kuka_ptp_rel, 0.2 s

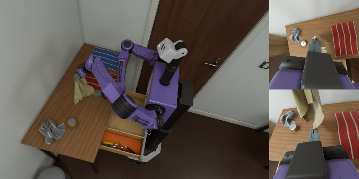R joints 96 15 67 117 -4 98 -100, 499 42 307, 84 13 -52, 15 -99 0, 2. L joints 145 19 51 94 -51 -68 58, 592 74 524, 57 0 -82, -32 -92 -22, 2. Torso joints 828. Base. Camera 215 655 1365, 1 -58 -82, -97 -21 14

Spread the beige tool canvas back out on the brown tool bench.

R: PTP_REL {A1 1.34, A2 1.63, A3 1.95, A4 2.39, A5 4.92, A6 0.91, A7 -1.85}
R: GRIP(2.7)
L: PTP_REL {A1 -2.01, A2 -1.26, A3 0.63, A4 -1.36, A5 -2.21, A6 0.65, A7 -5.56}
L: GRIP(3.0)
